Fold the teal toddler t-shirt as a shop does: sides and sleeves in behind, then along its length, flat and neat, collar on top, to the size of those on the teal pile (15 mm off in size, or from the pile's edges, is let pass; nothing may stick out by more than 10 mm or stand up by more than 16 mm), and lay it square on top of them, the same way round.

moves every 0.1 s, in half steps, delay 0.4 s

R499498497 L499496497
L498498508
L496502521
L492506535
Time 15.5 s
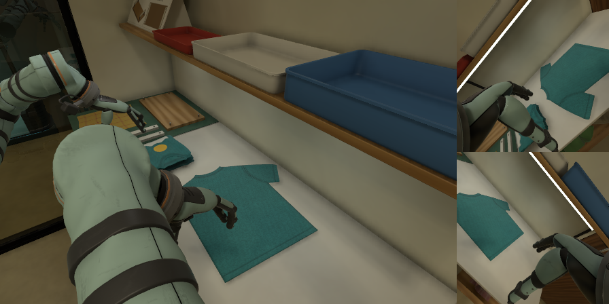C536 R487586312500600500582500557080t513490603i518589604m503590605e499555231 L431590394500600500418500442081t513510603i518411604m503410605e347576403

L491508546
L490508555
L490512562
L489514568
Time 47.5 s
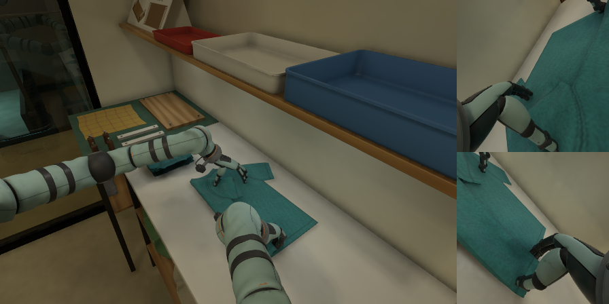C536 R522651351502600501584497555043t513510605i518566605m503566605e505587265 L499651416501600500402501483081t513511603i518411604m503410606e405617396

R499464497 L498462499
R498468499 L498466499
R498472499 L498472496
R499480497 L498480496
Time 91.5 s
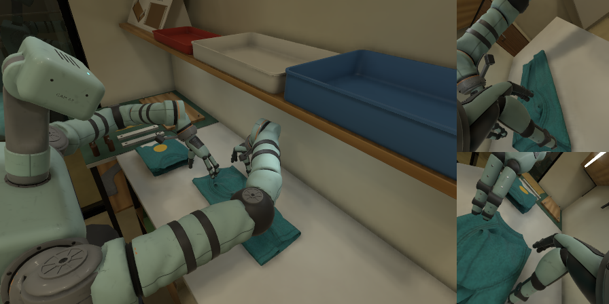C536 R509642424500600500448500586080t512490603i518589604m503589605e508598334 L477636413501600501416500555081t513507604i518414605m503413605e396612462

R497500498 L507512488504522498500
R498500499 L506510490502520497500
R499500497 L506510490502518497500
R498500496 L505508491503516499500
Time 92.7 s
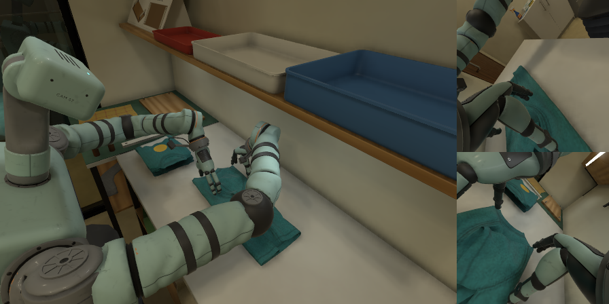C536 R509644424500600500448500586080t512490603i518589604m503589605e507599334 L482644408507600505448500585081t513511603i518411604m503411605e405619456

hold
hold
L499496502
hold
L498498499
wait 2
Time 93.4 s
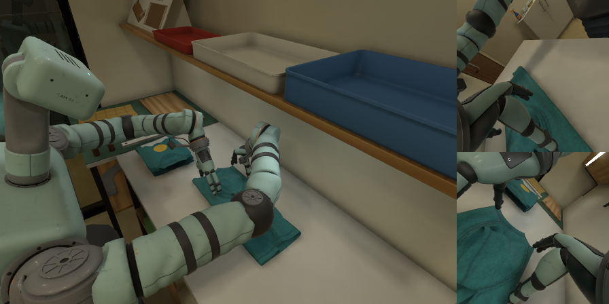C536 R509644424500600500448500586080t512490603i518589604m503589605e508599334 L482644408507600505448500586081t513511603i518411604m503411605e405619456

R498502496 L499500497
R494508494 L501504498
R493512493 L503506499497500501500
R493516493 L503508499
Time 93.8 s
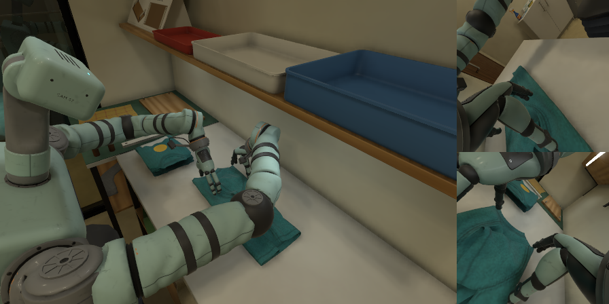C536 R509644424500600500448500586080t512490603i518589604m503589605e508599334 L482644408507600505448500586081t513511603i518411604m503411605e405619456

R494516494 L501510498497500501500
R494514494 L500512500
R494512494 L500510500499500502500
R496510495 L501508498499500502500
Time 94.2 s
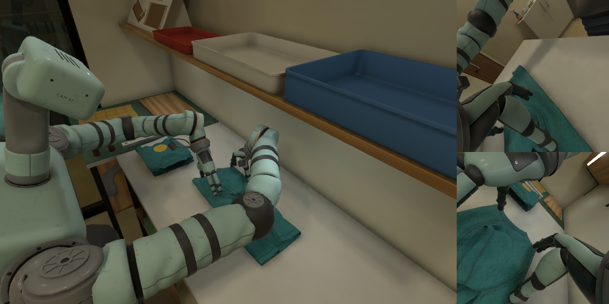C536 R508647423500600500448500586080t512490603i518589604m503589605e508601333 L482646408507600503448501586081t513511603i518411604m503411605e405621456

R498508496 L499508497
R499506497 L498506499
Rm501500500 L498504499
R498500499t501500500 L499504497
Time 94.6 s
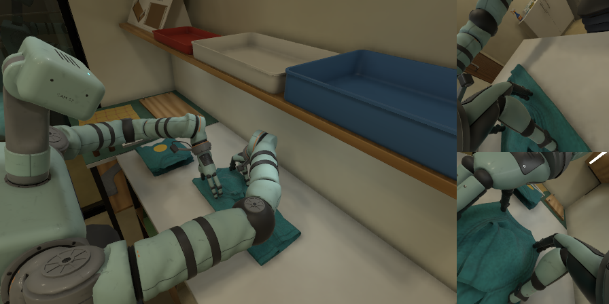C536 R507651423500600500448500586080t512490603i518589604m503589605e508603333 L483649408506600502448501586081t513511603i518411604m503411605e405622455

hold
R499500497 L498500499
hold
L497498498500498500500
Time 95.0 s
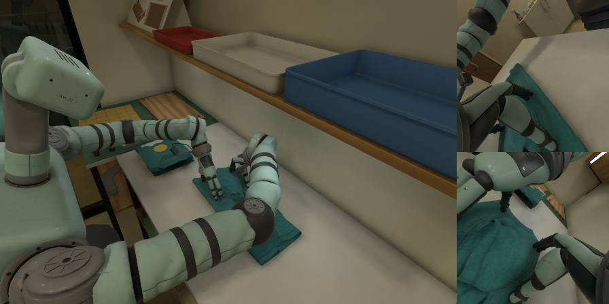C536 R507652423500600500448500586080t512490603i518589604m503589605e508604333 L483651408506600502449501586081t513511603i518411604m503411605e405624455

L495498497
R498500496500500500500 L494498494500498500500
L494496494
L493496493500496500500
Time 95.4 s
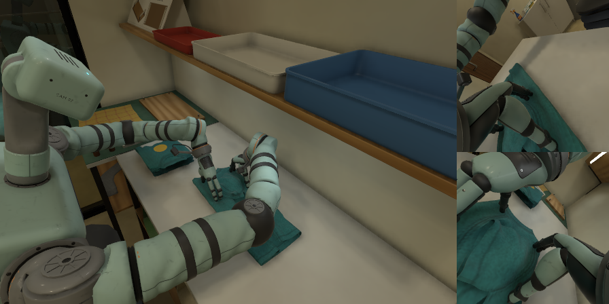C536 R507652423500600500448500586080t513490603i518589604m504590605e508604333 L482652408506600502448501585081t513511603i518411604m503411605e404624455

L491496495
Rt500500499 L491498495500498500500
L493498496500496500500
L493496493
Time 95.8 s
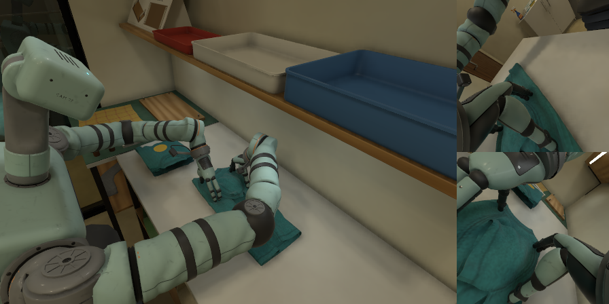C536 R507652423500600500448499586080t513490603i518589604m504590605e508604332 L481652407506600502446501584081t513511603i518411604m503411605e403624455

Rt500501500 L493496493500498500500
Rt501503501 L491498495500496500500
Rt501504502 L491498495
Rt501505502m499500500 L494498494500498500500
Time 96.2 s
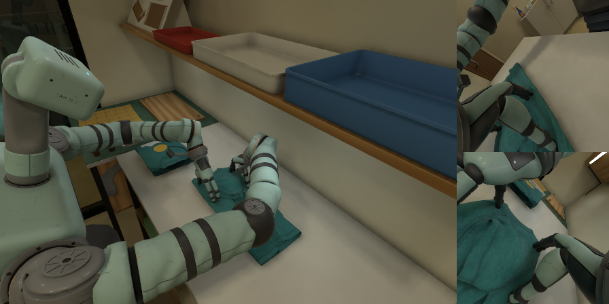C536 R507652423500600500448499586080t513489602i518589604m504590605e508604332 L480652406506600502444502583081t513511603i518411604m503411605e402624456

Rt500504501 L494498494499498502500
Rt500504500 L494496494499498502500
R498500499 L493496496500498500500
Rt500501499 L495498497
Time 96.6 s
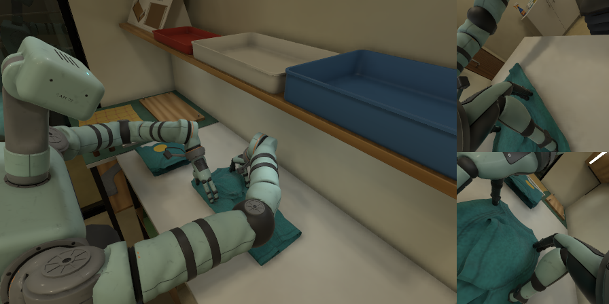C536 R507652423500600500448499586080t513491603i518589604m504590605e508604332 L478652405506600502443502582081t513511603i518411604m503411605e401624456

Rt500500499
Rt500500501m501500500
Rt500500501
hold
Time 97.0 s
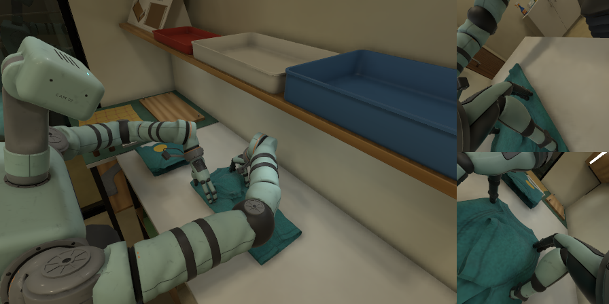C536 R507652423500600500448499586080t514495603i518589604m503590605e508604332 L477652405505600502441502581081t513511603i518411604m503411605e401624456

hold
R499498497t500500499
R499494497m500500501 L499500497
R498492496 L499502497
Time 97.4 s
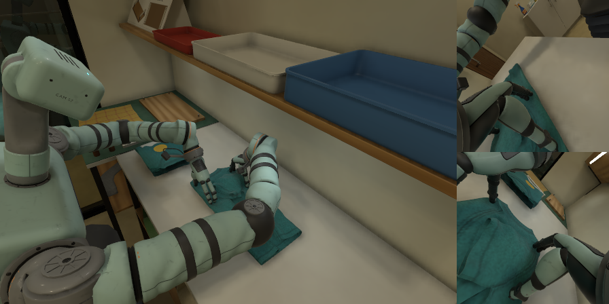C536 R507652423500600500448499586080t514494604i518589604m504590605e508604332 L477652405505600502442502581081t513511603i518411604m503411605e401624456

R497492498
R497494498t499498501 L498500499
R495496497500498500500t499496501
R496496495
R494496494500496500500t500498500
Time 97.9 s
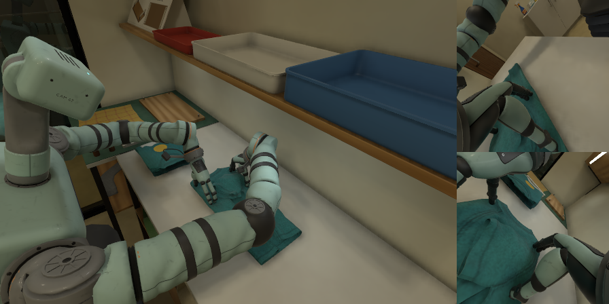C536 R507651423500600500448500586080t514494603i518589604m504590606e508603332 L477652404505600502442502581081t513511603i518411604m503411605e401625456

R494498494 Lt501499500
R493498493500496500500
R493496493500496500500
R491496495500496500500
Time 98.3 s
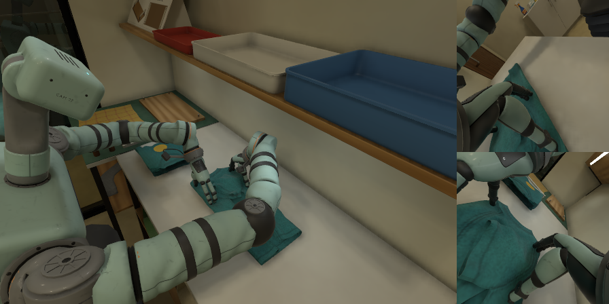C536 R507651422500600500447500585080t513490604i518589604m504590606e508603332 L477652404505600502442502581081t513511603i518411604m503410605e400625456

R493498496500496500500 Lm501500500
R494498494500494500500m500500499
R493496493
R494496494500496500500 Lt500498501
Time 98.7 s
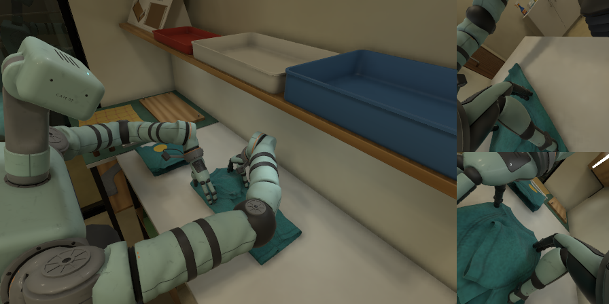C536 R505651422500600500445500583080t513490603i518589604m504590606e509603332 L477652405505600502442502581081t513511603i518411604m503410605e400625456

R494498494
R494498494501498498500 Lt500498500
Li500501500
R499496497
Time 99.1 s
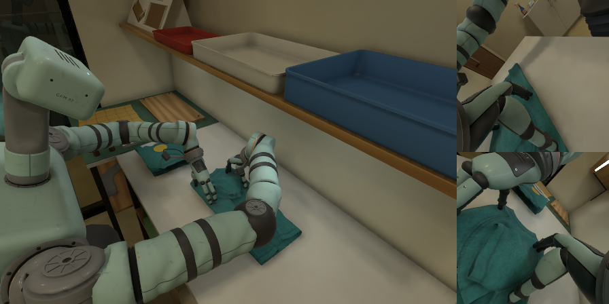C536 R504651421500600500442500581080t513490603i518589604m504590605e509603331 L477652405505600502442502581081t513511603i518411604m504410605e400625456

hold
Lt501498500
Lt501497501
Lt501497501
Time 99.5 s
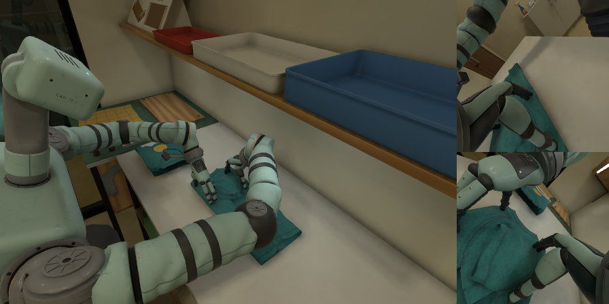C536 R504651420500600500441500581080t513490603i518589604m504590605e509603331 L477652405505600502441502581081t513510603i518411604m504410605e400625456

Lt501496501i500501500m500500499
Lt501496501i500502501
Li500503501
Li500505501
Lt500499500m500500501
Li500504501
Li500504501m499500501
Li499505501
Li499505501
Li500505501
Li500505501
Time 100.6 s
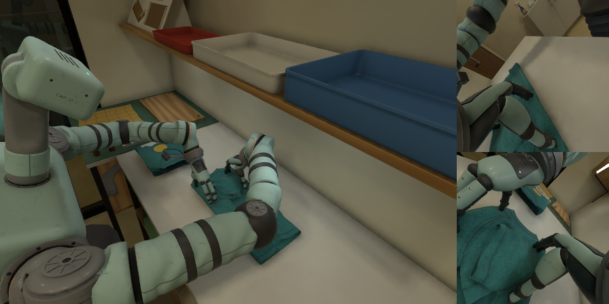C536 R504651420500600500441500581080t513490603i518589604m504590605e509603331 L477652405505600502442502581081t513507603i518415605m504411605e401624456

hold
L498500499500498500500i501505501
Lm500499500
L498500499500500500500t501499500
hold
Li500504501
hold
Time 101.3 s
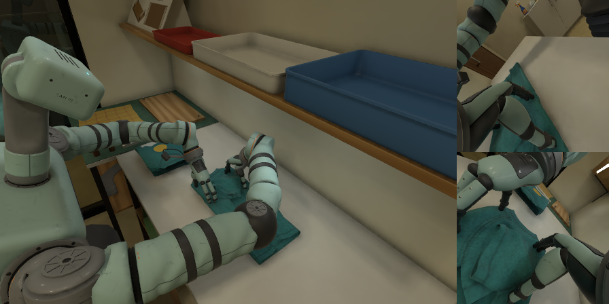C536 R504651420500600500441500581080t513490603i518589604m504590605e509603331 L477652404505600501441502581079t513507603i517421606m503410606e400625456

hold
R498494499 L498498499
R498492499 L498496499i501503500m501499499
R498490499 L499492497i501502500
R498488496 L499490497
R498486496 L498488499t500502500i500499500m500501500
R498486496 L498486499t499504500i500491498
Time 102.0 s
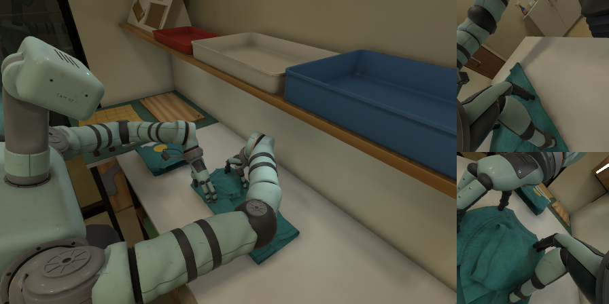C536 R504651421500600500441500581080t513490603i518589604m504590605e509603331 L477652404505600501441502581078t513506603i517422607m503410605e400625456

R498486496 L498486499i500489498
R498488499t500502501i500498501m500497501 L498486499t499499501i500493499m500504500
R498488499 L499486497t500499501i500497500m500502501
R497486498t500504501i500498501m500497500 L500486500t500496501i500503500m500503500
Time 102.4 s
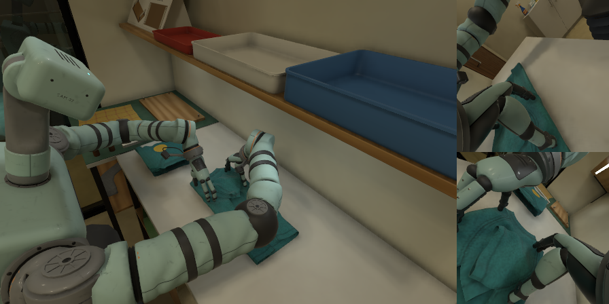C536 R504649420500600500441500581080t513490603i518589604m504590605e509602331 L477650404505600502441502581079t514507603i518422607m504410605e401624457

R496486500t500503501i500498501m500499500 L497484501t500494502
R495486504500502500500t500506502i500495502m500499500 L495484504t500489502i500504501m500503500
R492486509500506500500t500503500i500496500m500496500 L493484507500498500500t500497500i500500499m500504500
R491486511500508500500t500503500i500497500 L491484511501496503500t500499499m500506500
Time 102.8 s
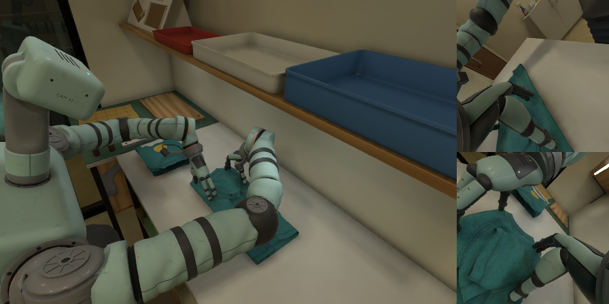C536 R504646421500600500441500581080t513492604i518587605m504587606e509600331 L477647405505600502441502581081t513509604i518415605m504413605e401621457

R489486514500508500500t499502499i500501499m500496500 L489484514501496503500i500497498
R489488517500508500500t499503500i500500499m500495500 L489484514501496503500t500500499i500499498m500505500
R489490517500508500500t500503500i500498498m500495500 L488488516502496501500t500499499i500502498
R489492514500508500500t500504500i500497498m500495500 L489490517500496500500t500496499i500505498m500505500
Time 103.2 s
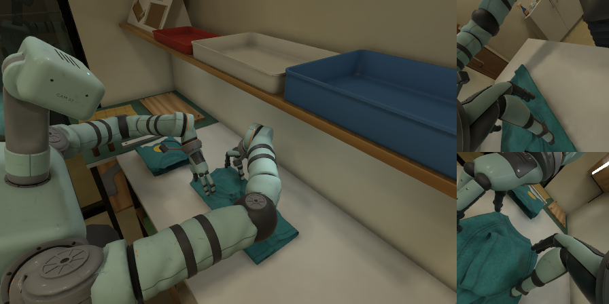C536 R503644422500600500443500582073t513497605i518581607m504584605e509599332 L476645406505600502440502580071t513502605i518421607m504417605e400620458

R490494513500508500500i500509498m500495500 L492494514499496502500t500495500i500501499
R491496511501506498500t500503500m500495500 L491496511499496502500t500495500i500504500m500505500
R492498509503504499500t500503500m500496500 L491498511499496502500i500503500m500501500
R492498509502504501500t500504500m500495500 L493498512t500493500i500506500m500502500
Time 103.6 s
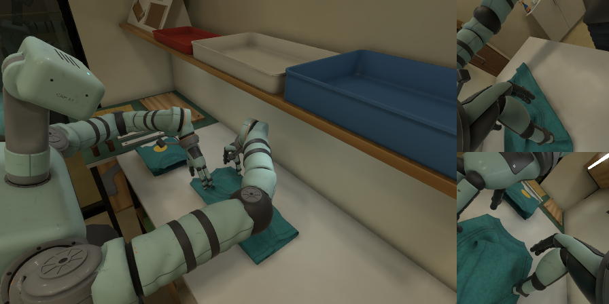C536 R500642427500600500449500586063t513501605i518576606m504578605e507598335 L474642410504600502437501578064t513500604i518423605m504423605e397617460

R492498509500506500500 L494498510499498502500t500496500m499504500
R493498507t500503500m500495500 L492498509499496502500t500497500i500502500m500502500
R493498507500504500500t500503500 L492498509t500493500i500505500m500504500
R494498506500504500500t500503500m500495500 L495498509500498500500t500496500i500505500m500504500
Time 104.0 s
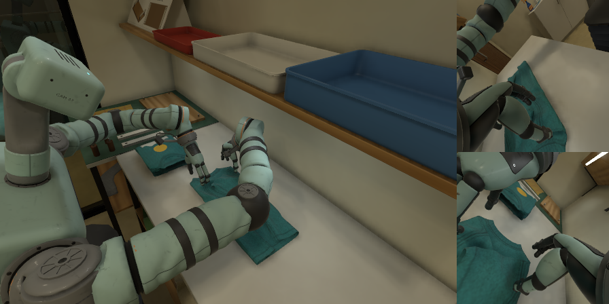C536 R499642429500600500452500588063t513504605i518586605m504573605e506598337 L472642413503600501435501576056t513495604i518427605m504427605e394616461

R494498506500504500500t500503500 L495500509499496502500t500496500i500505500m500505500
R494500506t500505500m500495500 L496500507t500496500i500505500m500505500
R495500504501502498500t500499500m500499500 L497500505m500505500
R496500502t500504500i500497501m500498500 L495500504500498500500t500499500i500501500m500501500
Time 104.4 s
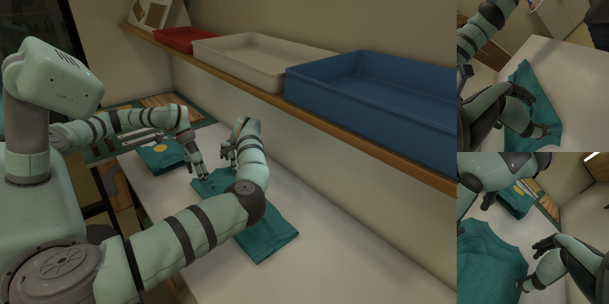C536 R498642432500600500455500589056t513508605i518586605m504568605e504598339 L471642416502600501434501575046t513489605i518432605m504430605e392616462

R496500502502502501500t500503500i500497500m500496500 L495500504t500494499i500504499m500502499
Rt500509500i500492500 L496500502501498503500t500496500i500503500m500504500
R497498498t500503500i500493499 Lt500497500i500502500m500501500
Rt500503500i500494499 Lt500493499i500505500m500503500
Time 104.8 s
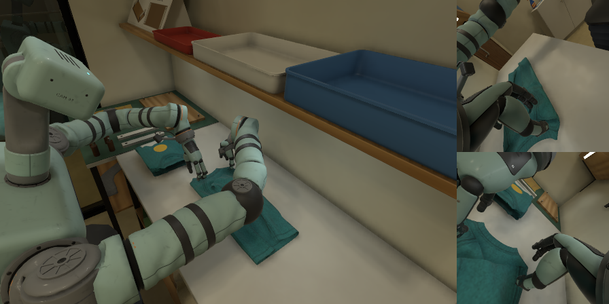C536 R497643434501600500457500590051t513510605i518585606m504564605e503598341 L470643418501600500432501574036t513485605i518437605m504437605e390616462

Rt500503500i500493499 Lt499500500i500499500m500499500
Ri500490500 Lt500496500i500503500m500502500
Ri500489500 Lt500503500i500498500
Ri500489500 Lt500502500
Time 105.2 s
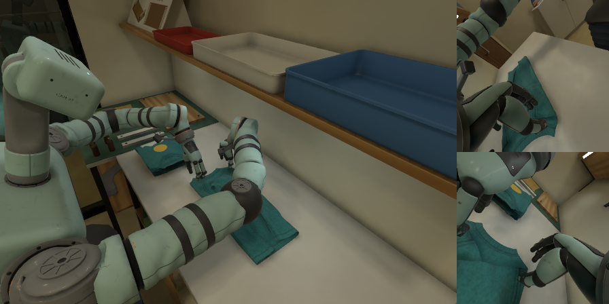C536 R496643434500600500457500591039t513516605i518576606m504560605e503598341 L469644418500600500432500573030t513481604i517440605m504439605e389616462

Rt500505499i500500499m500498500
Rt500500499i500496500m499500500
Rt500499500
Rm500501500
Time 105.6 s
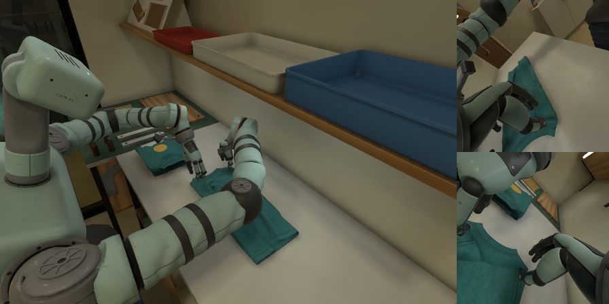C536 R496643434500600500457500591031t513519605i518565606m504560605e503598341 L469644418500600500432500573026t513479604i517441605m504440605e389616462

hold
hold
R499502497 L499502497498500496500
R499506497498500499500 L500506500496500495500
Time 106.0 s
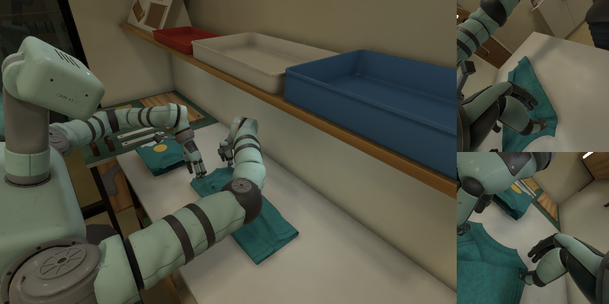C536 R496643434500600500457500591027t513520604i518560606m503559605e503598341 L469644418500600500432500573028t513481604i518440605m504441605e389616462

R499510497498498499500 L499510502494502494500
R499512497498498499500 L497514501493502493500
R499514497498498499500 L497516501493500493500e488534493
R499514497498498499500 L498514499494500494500
R499512497 L498514499496502495500
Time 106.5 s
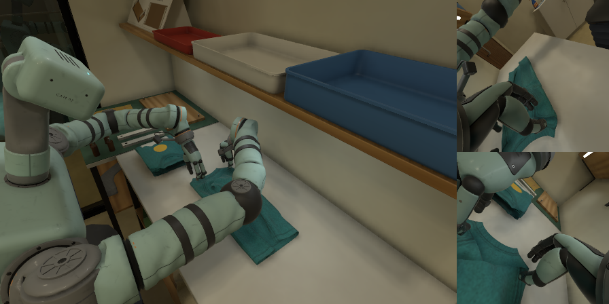C536 R497645434500600499457501590028t513519605i517559606m504560605e502599342 L470645419502600498432503573028t513481604i518440605m504441605e387618462

R499510497 L500512500498502496500
R498510496 L499508497498500499500
R498508496 L499506497
R498504496 L499506497
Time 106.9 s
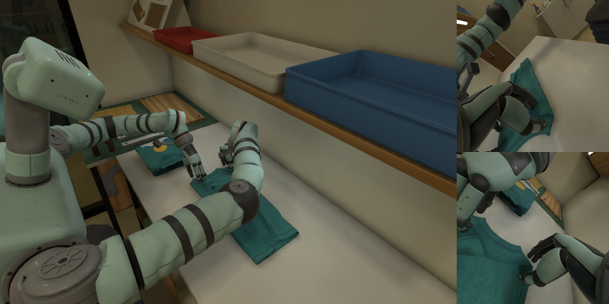C536 R497649435501600498456502590028t513519605i517559606m504560605e502601343 L469649419507599493433510573028t513481604i518440605m504441605e384624461

R499502497 L499504497
R499500497 L499502497
R498500496
R499500494
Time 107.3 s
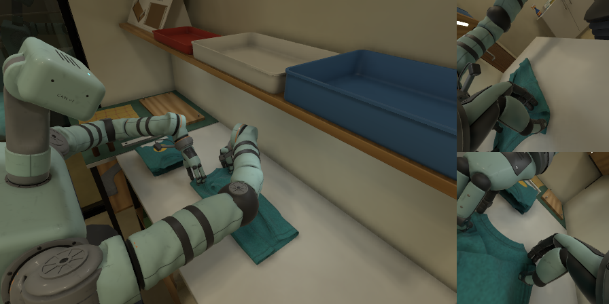C536 R497651435501600498456502590028t513519605i517559606m504560605e501602343 L470651419508599491433512574028t513481604i518440605m504441605e384625461

Rt500501500i500498500m500499500 L500502496t500497500i500501500
R501498494t500506499i500495499m500498499 L501502494t501492499i500505499m500502500
R501498494500498500500t501511498i500492498m500496499 L503500495t501487497i500508498m500504499
R501498494t501514496i500491497m500495498 L503500495i500507498m500504499
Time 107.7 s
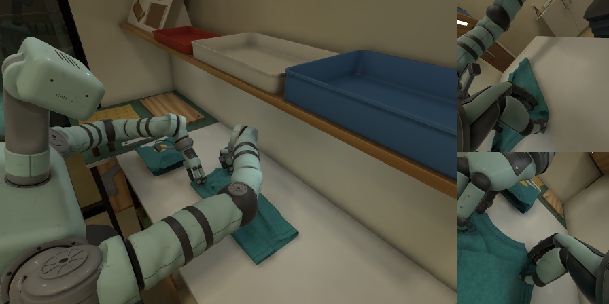C536 R497652434501600498456502590028t513519605i517559606m504560605e501603343 L469652419508599491433512574028t513480604i518440605m504441605e384626460

R501498494i500493498 L501498494t501492498i500506499m500504499
R500498493t501507498m500497499 L501498494
R500496493m500498500 L501498494i500503500m500503500
R501496491t500503500i500498500 L501498494t500496499i500503500m500503500
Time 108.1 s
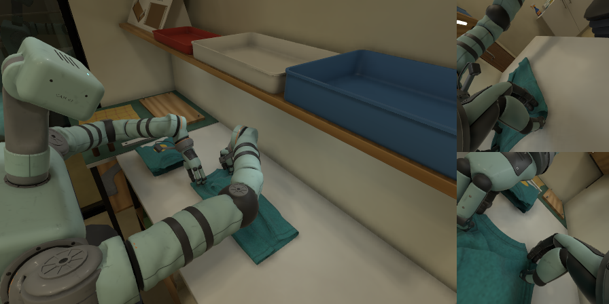C536 R497652434501600498455502589020t513524604i517555605m504558605e502603342 L470652419508599492433511574018t513474603i517444604m504443604e384626460

Rt500503499i500497499m500498500 L501498494
R501496494t500504499i500496499m500497500 L503498495t500496499i500503499m500503500
R501498494 L503498495t500496499i500503499
R501498491 Lt501495499i500503499m500502500
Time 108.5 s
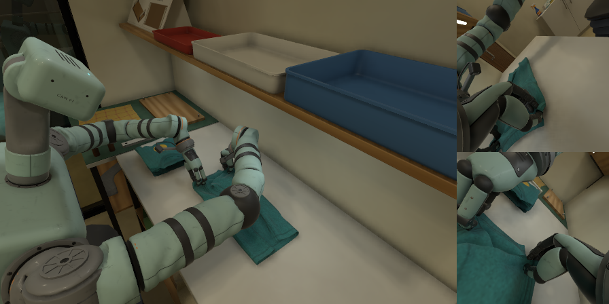C536 R497652433501600498455502589005t514533602i518549603m504553604e503603341 L471652418508599491433512574007t514468602i518450603m504447604e385626460

Rt501505499i500496500m500498500 L500498496
L500498496i500503500m500502500
Ri499495499m500498500 Lt501495499i500504500
Rt500506498i499494498m500497499 Lm500502500
